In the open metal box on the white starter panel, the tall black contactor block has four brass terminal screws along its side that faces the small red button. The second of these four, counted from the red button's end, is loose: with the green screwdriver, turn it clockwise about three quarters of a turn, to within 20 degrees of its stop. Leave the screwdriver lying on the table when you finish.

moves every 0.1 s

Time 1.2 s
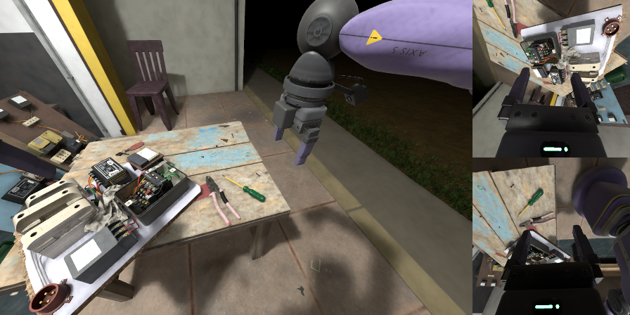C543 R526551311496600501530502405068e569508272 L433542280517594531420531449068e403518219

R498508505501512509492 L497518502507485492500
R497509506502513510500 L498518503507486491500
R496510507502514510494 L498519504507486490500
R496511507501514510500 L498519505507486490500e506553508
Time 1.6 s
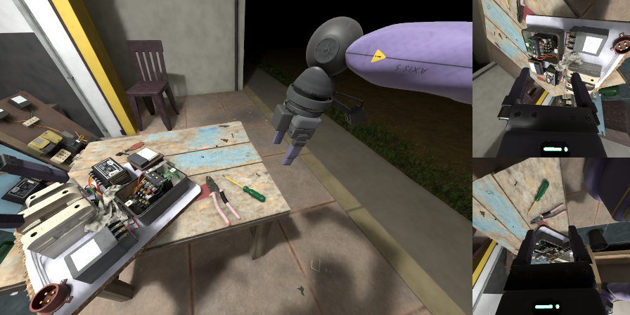C543 R524556315482598505509507401054e572511272 L432550282522587545438548438068e401544224

R496512507501514511496 L498519506507486490500e508539498
R496513506502515511500 L499519507507487489500e510532494
R496513506502515510497 L499519509506487488500
R495513506502514510500 L500518510505487488500
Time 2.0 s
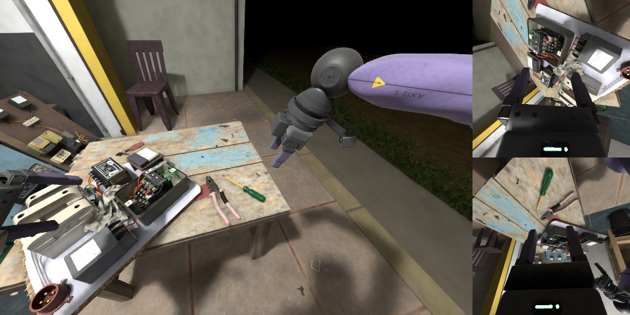C543 R522561318469594513486508401047e576515271 L431559286526577558462563432068e406560222

R495514507502515511500 L501517512505488488500
R495515506502515511500 L502516513504488487500
R495515506502514511500 L503515515504488486500
R495516506502514510500 L504513516503489485500
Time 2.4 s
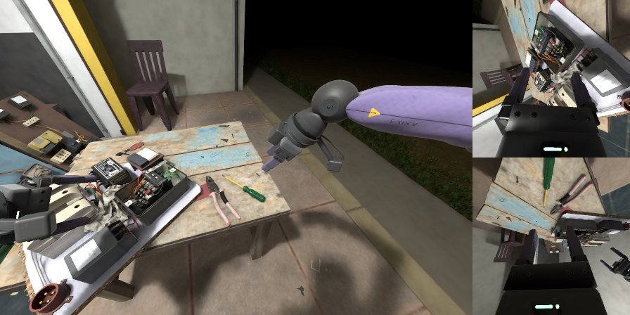C543 R520568322458588523463507407047e579520271 L432566293529568567489572432068e412571220

R494517506502515510500 L504511517501490484500
R494516505501514510500 L505509517499491484500
R495514504501512509500e498505503 L506507518498491484500
R497512504501510507500 L507504518496491484500
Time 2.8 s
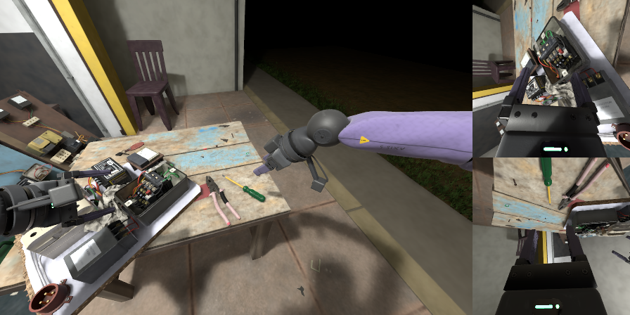C543 R517575324452581534445502417047e580523271 L434570301536562570516570430068e416576223

R497508502501507505500 L507502517495492484500
R498505500501504503500 L506499516494493485500
L506497516492494485500
L507494515491494485500
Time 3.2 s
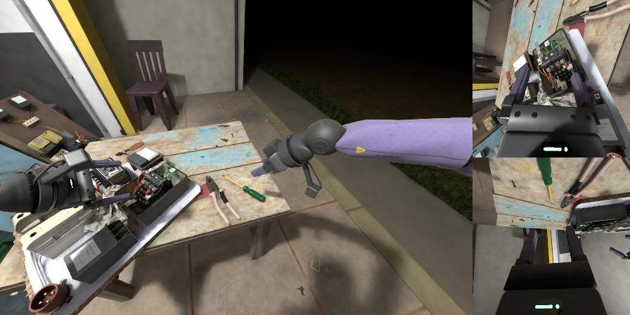C543 R516577325451579537440500420047e580524271 L437570309543560567539555426068e417575231

L507493514490494486500
L507491513489494486500
L507489512488494486500
L506488511488495487500
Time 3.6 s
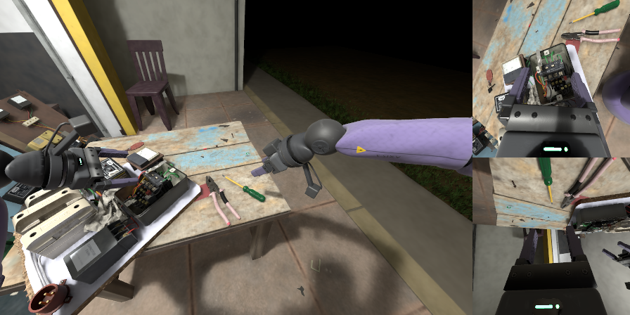C543 R516577325451579537440500420047e580524271 L439566315550562561555531423068e417572241

L506487510488495488500
L505487509488495489500
L505487507488496490500
L505489505490497492500
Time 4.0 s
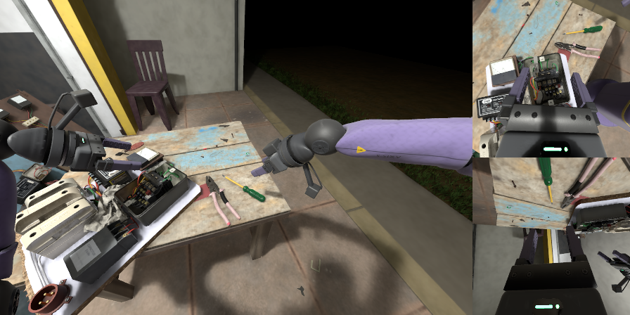C543 R516577325451579537440500420047e580524271 L442561319557564552563507423068e419566250

L503491504493497495500
L502494502496498497500
hold
hold
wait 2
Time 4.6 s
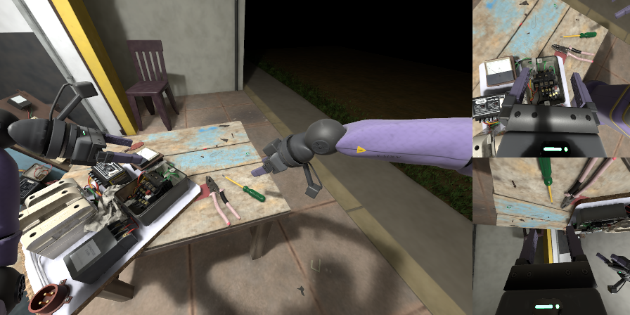C543 R516577325451579537440500420047e580524271 L442559320558564550565500424068e420564253

hold
R500499497 L500499498
hold
hold
hold
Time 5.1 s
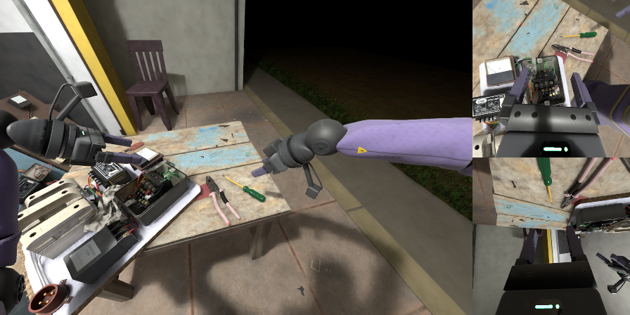C543 R516577324451579537440500420047e580523270 L442559320558564550565500424068e419564253

R500503499e501510503 L501503499
R500511499e503529503 L501510499499500500500e502510504
R500519499499500500500e505544504 L501519499e501518504
R501524499e504549504 L501524500e499523502
